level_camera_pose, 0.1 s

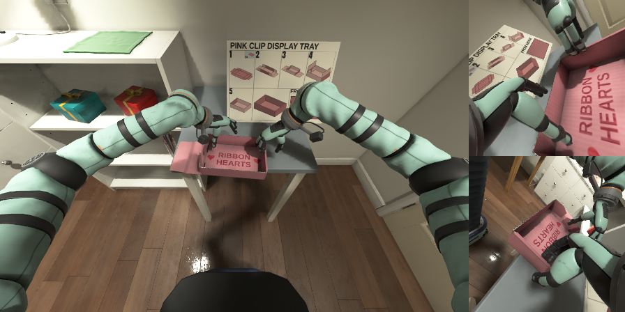R 119 402 330, 12 99 0, -99 12 7, 30, tips 12 17 104, 17 61 106, 3 59 103. L -33 401 389, 8 99 7, -77 10 -63, 81, tips 14 9 104, 17 -85 105, 3 -89 105. Base. Head 0 39. Camera 1266, 0 79 61, 100 0 0
R530600333512599500401512507030t500500500i500500500m500500500 L492600347508599507423510437081t500500500i500500500m500500500 B500500500 E500500

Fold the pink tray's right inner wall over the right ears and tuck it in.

R530600333511599499401511506034i501501499m501505503 L490595345511599507419513443081t499499500i500498499m500502500
